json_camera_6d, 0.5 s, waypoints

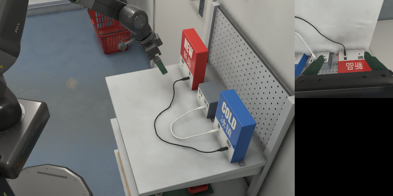R 45 -141 1295, 40 56 73, -27 -69 67, 110. Base. Camera 1790, 0 -70 -72
{"arm": {"position": [0.045, -0.141, 1.295], "rotation": [-0.873, 0.471, 0.123, -0.275, -0.685, 0.675], "gripper": 0.110}, "base": [0.000, 0.000, 0.000]}

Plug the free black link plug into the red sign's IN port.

{"done": true}
